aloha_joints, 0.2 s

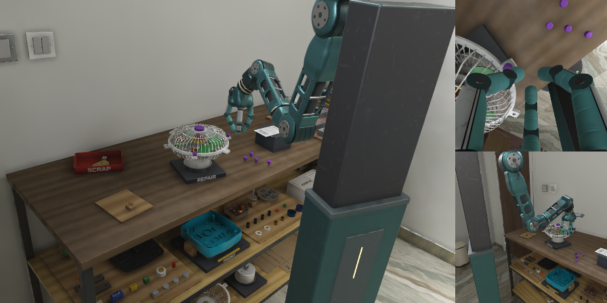R joints -2 10 112 21 -87 151, 471 51 984, 0 0 -100, -81 -59 0, 22, tips 0 -20 153, 17 10 153, -16 9 152. Torso joints 803. Base. Camera -718 627 1530, 82 -37 -44, -38 -92 7
[-0.028, 0.169, 1.955, 0.372, -1.519, 2.636, 0.15, 0.000, -0.020, 0.153, 0.017, 0.010, 0.153, -0.016, 0.009, 0.152, 0.803, 0.000, 0.000, 0.000]

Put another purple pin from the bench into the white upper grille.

[0.060, 0.110, 1.928, 0.354, -1.429, 2.634, 0.15, 0.000, -0.020, 0.153, 0.016, 0.010, 0.153, -0.016, 0.009, 0.152, 0.803, 0.000, 0.000, 0.000]
